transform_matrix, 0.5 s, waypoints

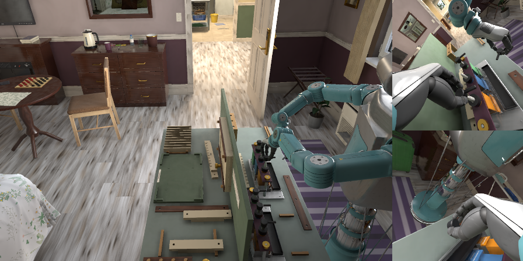R 369 -210 97, 3 -4 -100, -71 70 -5, 22, tips 15 27 124, 21 63 125, 4 64 126. L 486 -12 211, 3 1 -100, -52 86 -1, 22, tips 15 -27 124, 21 -63 125, 4 -65 125. Base. Camera 520 1109 1050, 24 -81 -54, -96 -28 -2
right matrix: -0.703 -0.711 0.035 0.369 -0.711 0.702 -0.037 -0.210 0.002 -0.050 -0.999 0.097; gripper: 0.022; thumb: 0.015 0.027 0.124; index: 0.021 0.063 0.125; middle: 0.004 0.064 0.126
left matrix: -0.855 -0.518 0.028 0.486 -0.518 0.855 0.008 -0.012 -0.029 -0.008 -1.000 0.211; gripper: 0.022; thumb: 0.015 -0.027 0.124; index: 0.021 -0.063 0.125; middle: 0.004 -0.065 0.125
base: 0.000 0.000 0.000

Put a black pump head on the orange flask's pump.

right matrix: -0.703 -0.711 0.035 0.369 -0.711 0.702 -0.037 -0.210 0.002 -0.051 -0.999 0.097; gripper: 0.007; thumb: 0.015 0.032 0.123; index: 0.021 0.061 0.124; middle: 0.004 0.061 0.125
left matrix: -0.861 -0.476 0.177 0.480 -0.473 0.879 0.063 -0.013 -0.186 -0.029 -0.982 0.202; gripper: 0.006; thumb: 0.015 -0.040 0.121; index: 0.020 -0.054 0.122; middle: 0.005 -0.060 0.123
